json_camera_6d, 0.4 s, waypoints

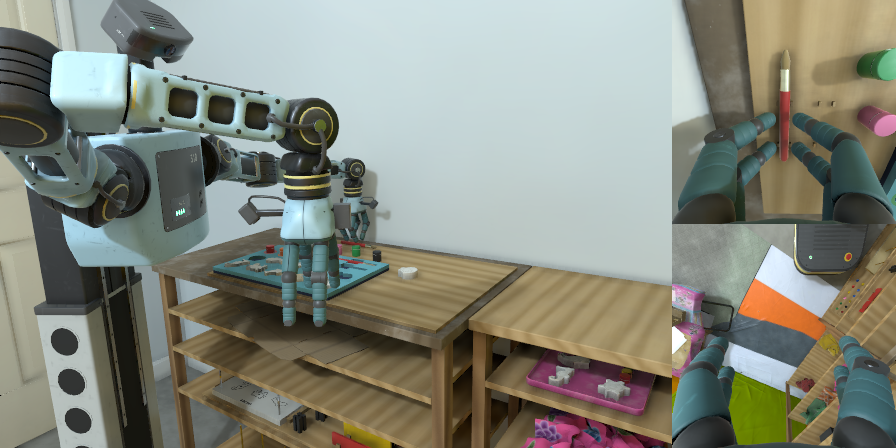R -29 94 680, 4 97 22, 13 -22 97, 112, tips 19 -66 131, 19 66 131, -19 66 131, -19 -66 131. L 60 40 1674, 4 97 22, -61 20 -76, 16, tips 18 16 131, 19 -16 131, -19 -16 131, -19 16 131. Base. Camera 452, -4 -97 -22
{"right": {"position": [-0.029, 0.094, 0.680], "rotation": [-0.990, 0.013, 0.140, 0.134, -0.224, 0.965], "gripper": 0.112, "thumb": [0.019, -0.066, 0.131], "index": [0.019, 0.066, 0.131], "middle": [-0.019, 0.066, 0.131], "ring": [-0.019, -0.066, 0.131]}, "left": {"position": [0.060, 0.040, 1.674], "rotation": [0.788, 0.106, -0.606, -0.614, 0.202, -0.763], "gripper": 0.016, "thumb": [0.018, 0.016, 0.131], "index": [0.019, -0.016, 0.131], "middle": [-0.019, -0.016, 0.131], "ring": [-0.019, 0.016, 0.131]}, "base": [0.000, 0.000, 0.000]}

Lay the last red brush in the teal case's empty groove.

{"right": {"position": [-0.029, 0.094, 0.680], "rotation": [-0.990, 0.012, 0.140, 0.134, -0.225, 0.965], "gripper": 0.112, "thumb": [0.019, -0.066, 0.131], "index": [0.019, 0.066, 0.131], "middle": [-0.019, 0.066, 0.131], "ring": [-0.019, -0.066, 0.131]}, "left": {"position": [0.062, 0.058, 1.678], "rotation": [0.789, 0.106, -0.605, -0.613, 0.203, -0.764], "gripper": 0.007, "thumb": [0.018, 0.013, 0.131], "index": [0.019, -0.013, 0.131], "middle": [-0.019, -0.013, 0.131], "ring": [-0.019, 0.014, 0.131]}, "base": [0.000, 0.000, 0.000]}
